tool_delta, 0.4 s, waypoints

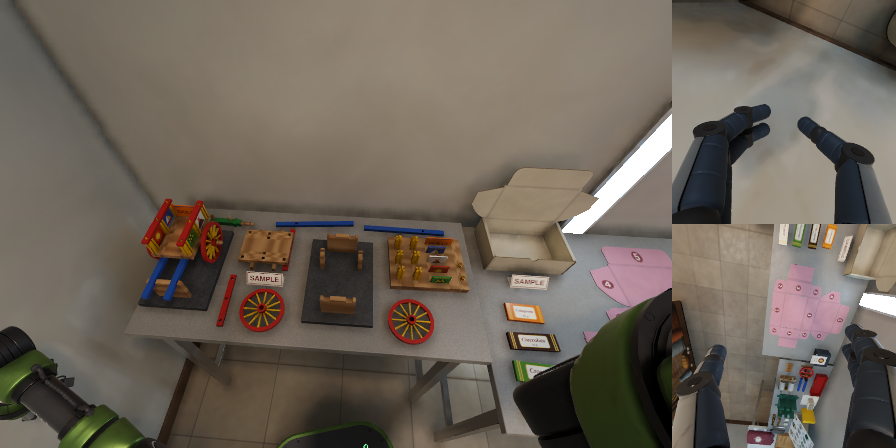R 854 194 138, 1 100 0, -18 0 98, 126, tips 0 -75 146, 12 74 147, -12 74 147. L -667 779 148, -40 88 27, 10 33 -94, 30, tips 0 24 146, 12 -23 147, -12 -23 147. Base. Head -10 51. Camera 1673, 0 78 62, 100 0 0

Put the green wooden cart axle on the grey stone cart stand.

R498500398500501500500 L465466411500500500500t500501500i500500500m500500500
